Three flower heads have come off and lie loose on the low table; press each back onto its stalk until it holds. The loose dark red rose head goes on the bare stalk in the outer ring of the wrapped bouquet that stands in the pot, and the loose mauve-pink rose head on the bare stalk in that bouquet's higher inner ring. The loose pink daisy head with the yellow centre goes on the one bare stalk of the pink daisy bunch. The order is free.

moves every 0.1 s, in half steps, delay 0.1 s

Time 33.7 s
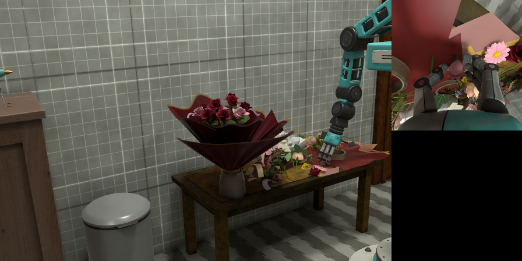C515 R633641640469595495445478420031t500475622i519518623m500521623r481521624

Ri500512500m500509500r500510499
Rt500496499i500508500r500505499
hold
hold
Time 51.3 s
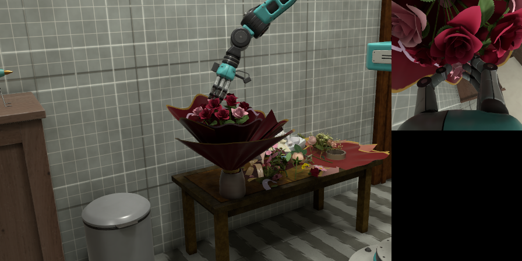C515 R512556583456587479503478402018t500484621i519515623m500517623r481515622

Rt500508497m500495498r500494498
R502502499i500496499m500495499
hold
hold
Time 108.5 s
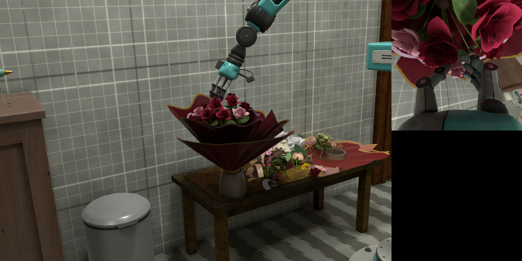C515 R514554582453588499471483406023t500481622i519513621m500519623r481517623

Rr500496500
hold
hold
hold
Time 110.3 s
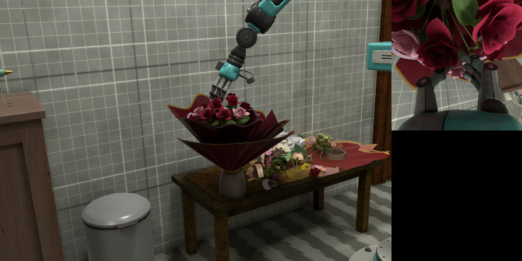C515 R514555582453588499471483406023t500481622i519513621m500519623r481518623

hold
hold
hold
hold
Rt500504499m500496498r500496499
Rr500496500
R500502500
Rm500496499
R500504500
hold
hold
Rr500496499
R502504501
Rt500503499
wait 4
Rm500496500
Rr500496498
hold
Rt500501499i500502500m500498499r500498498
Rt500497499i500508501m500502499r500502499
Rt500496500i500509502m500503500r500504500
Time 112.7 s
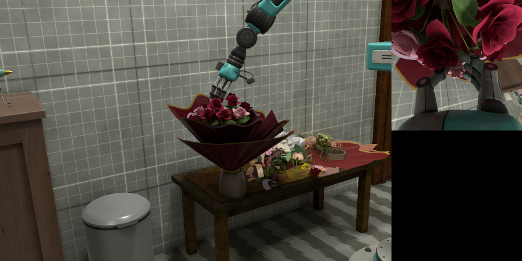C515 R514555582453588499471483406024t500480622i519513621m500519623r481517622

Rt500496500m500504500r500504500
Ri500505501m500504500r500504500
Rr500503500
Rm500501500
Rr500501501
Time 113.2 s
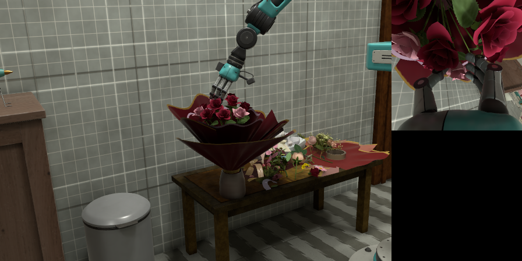C515 R514556582453588499471483406032t500477621i519522623m500523623r481523622

R498498499r500500501
hold
hold
hold
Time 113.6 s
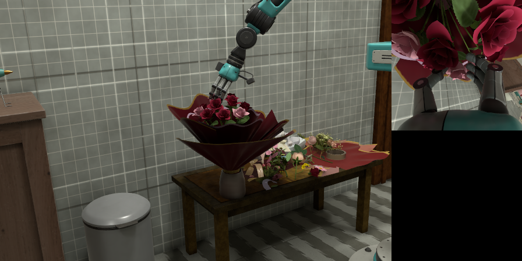C515 R514555582453588499471483406033t500476622i519523623m500524623r481524623

Rr500498500
hold
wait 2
Rr500497499
Rt500496500i500504500m500503500r500501499
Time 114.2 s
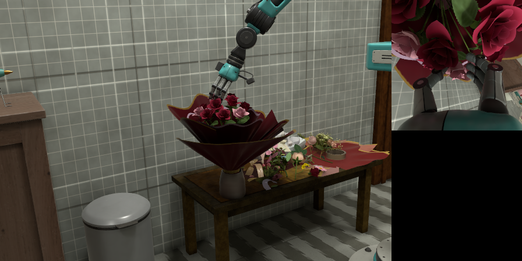C515 R514555582453588499471483406033t500476622i519523623m500523623r481524623

Rt500495500
Ri500503500r500502500
Rt500498500r500502500
hold
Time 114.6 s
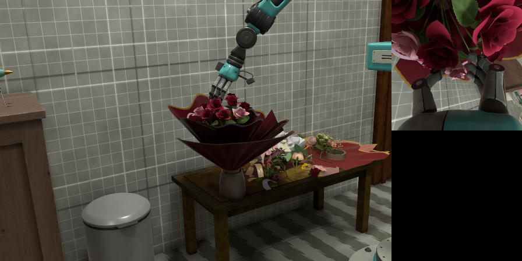C515 R514555582453588499471483406039t500472622i519526623m500526623r481525623

R500498500t500501500
hold
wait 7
R501498502t500498500i500503500m500502500r500502500
R501494502
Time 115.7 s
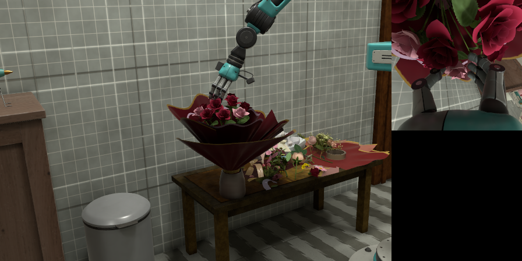C515 R514555582453588499471483406039t500472622i519526623m500526623r481526623

R499490502i500502500
R498488501
R498484501
R498480501
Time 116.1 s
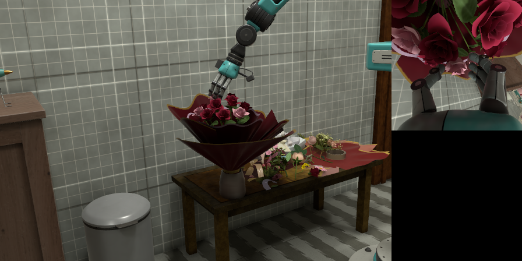C515 R514553582453588499471483406042t500471622i519528623m500528623r481528623

R497478503
R497476503
R495472503
R497474503
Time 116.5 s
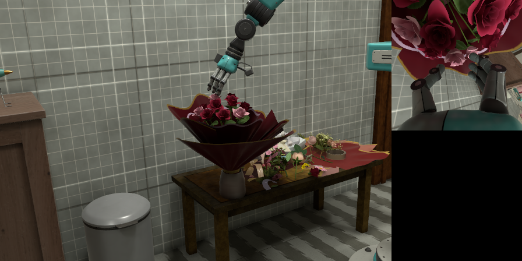C515 R513547583453588499471483406042t500471622i519528623m500528623r481528623

R497478503
R498482501
R498490501
hold
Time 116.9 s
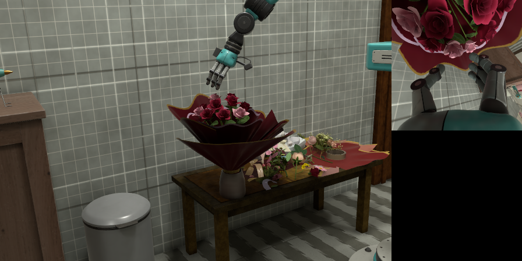C515 R512543583453588499471483406042t500471622i519528623m500528623r481528623

R500500500
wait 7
Rt500495502i500507501m500505502r500507501
Rt500484504i500523501m500515503r500523502
Rt500474503i500546494m500527502r500546494
Rt500472500i500547488m500529499r500547488
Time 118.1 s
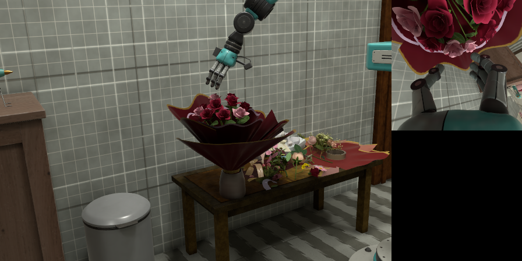C515 R512543583453588499471483406051t500467623i519535624m500533625r481534624

Rm500522497
Rt500487497i500517490r500518490
Rt500492497i500510492r500511492
Rr500506495
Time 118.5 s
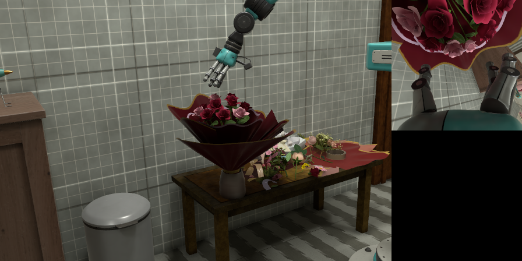C515 R512543583453588499471483406105t500441624i519580614m500561624r481580613

R501500498502502499500t500498499m500499500r500503497
R499496481516508501500t500503499m500495500
R500490463532516503500t500507499m500492500
R501492452539518503500t500510500i500501500m500490500
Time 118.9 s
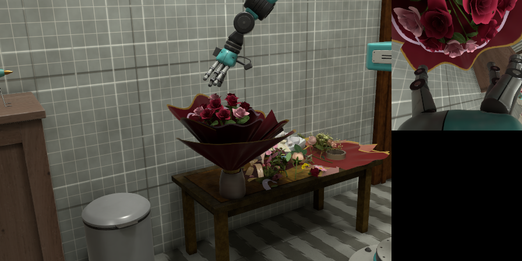C515 R512543582453588504468488406106t500438622i519585609m500560623r481585609

R500498450539518503500t500510500m500489500
R501508452534518504500t500509500m500489500
R501512452530516503500t500508500m500489500
R501516452529514502500t500506500m500489500
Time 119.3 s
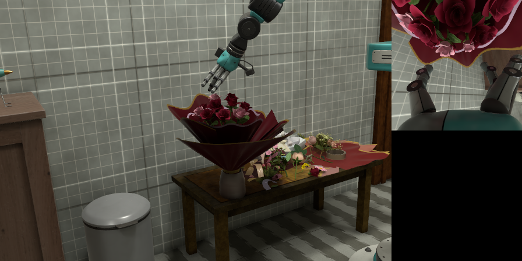C515 R513542572453581534456512411084t500449622i519587608m500548623r481586608

R502518451528514504500t500506500m500490500
R503518455526512503500t500506499m500496500
R501514461522510502500t500507499m500496500
R501508475515508500500t500508499
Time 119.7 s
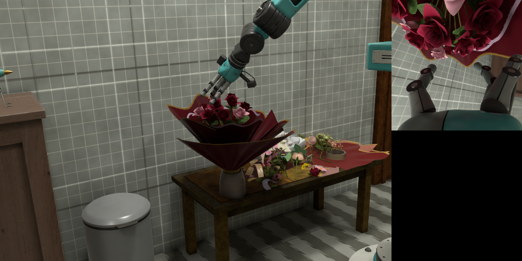C515 R513545562456571554447528420067t500455622i519586608m500537623r481586608

Rt500502500m500490499r500499501
R500502500t500497500m500499500r500501500
Rt500499500
Rt500503500
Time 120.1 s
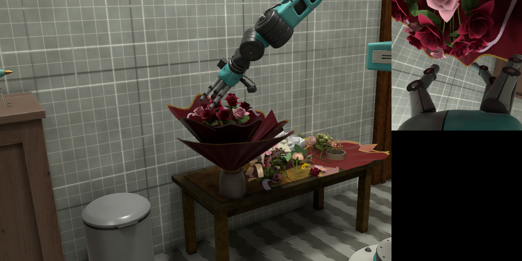C515 R513546559458568560444533424057t500460622i519586608m500531623r481586609

R500500500
Rt500505500
Rt500507500i500499501m500487498r500498502
Rt500499500i500499500m500500499r500499500
Rt500501500m500502500
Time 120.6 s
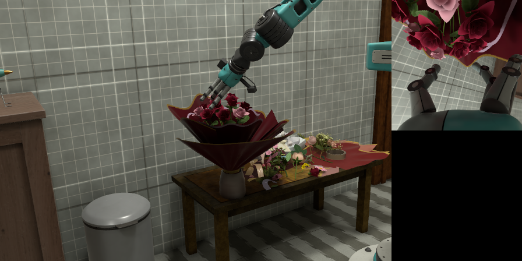C515 R513547559458568560444533424055t500463622i519586609m500533623r481587608

Ri500501499
R500504500i500502498
R498512501i500502498r500502498
R494522505i500503497r500502498
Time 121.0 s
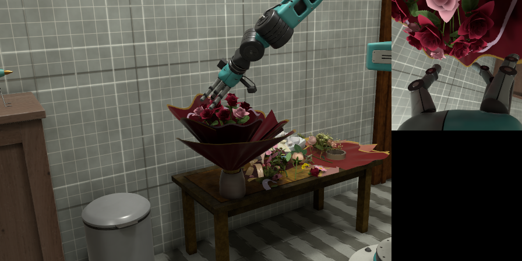C515 R513547559458568560444533424056t500463622i519584611m500534623r481583612

R494526507i500502498r500502498
R494526507i500502498r500502498
R496524507r500502498
R496520507r500502498
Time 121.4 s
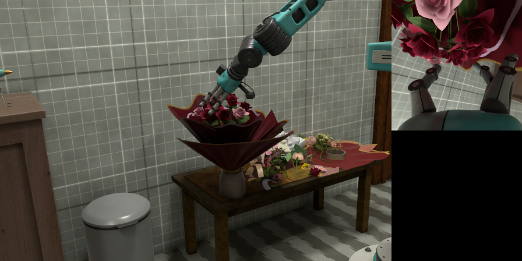C515 R512552560458568560444533424056t500464622i519583612m500535623r481581613

R496518505i500502498
R497512503i500504496
R499508502r500504497
R499506502
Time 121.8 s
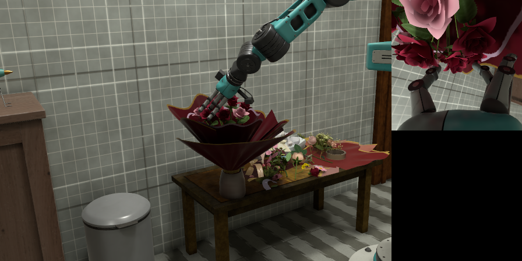C515 R511556561458568560444533424056t500464622i519582613m500535623r481580614

hold
Rr500503497
Rr500503497
Rr500503497
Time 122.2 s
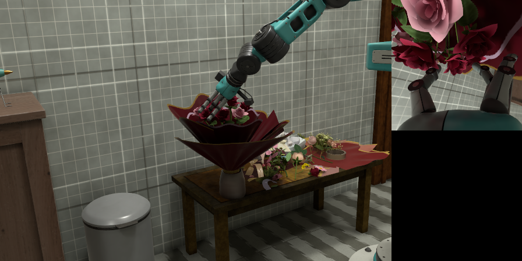C515 R511556562458568560444533424056t500464622i519582612m500535623r481583611

Rr500502498
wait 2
Rr500504496
hold
Rt500502500m500498500
Rt500506500m500494500
Rt500509500m500491500
Rt500512500m500488500
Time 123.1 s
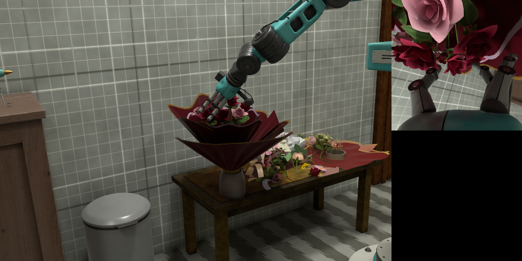C515 R511557562458568560444533424054t500464622i519582612m500533623r481582612

Rt500512500m500488500
Rt500511500m500495500
Rt500501499
Rt500505498i500503498m500489496r500503498
